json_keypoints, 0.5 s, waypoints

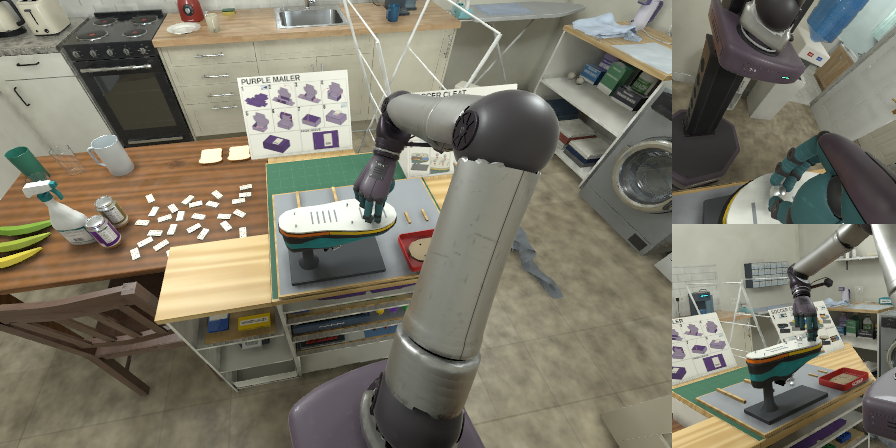R 455 -118 234, 0 0 -100, -70 72 0, 10, tips 15 34 124, 24 58 126, 6 60 125, -10 42 56, -22 42 51. Base. Camera 16 128 770, 62 -20 -76, -31 -95 0
{"arm": {"points": [455.0, -117.8, 354.0, 465.1, -129.1, 234.1, 444.3, -107.5, 234.0], "thumb": [15.1, 33.8, 123.8], "index": [24.2, 57.7, 125.5], "middle": [6.2, 59.9, 124.6], "ring": [-10.1, 42.5, 55.9], "little": [-21.9, 41.7, 50.9]}, "base": [0.0, 0.0, 0.000]}

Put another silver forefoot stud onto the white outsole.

{"arm": {"points": [455.3, -119.4, 353.3, 462.0, -127.0, 233.3, 448.1, -112.7, 233.3], "thumb": [17.1, 43.8, 121.8], "index": [22.7, 51.4, 123.5], "middle": [6.0, 56.0, 122.7], "ring": [-10.2, 42.7, 55.6], "little": [-21.3, 40.9, 51.5]}, "base": [0.1, -0.1, 0.001]}
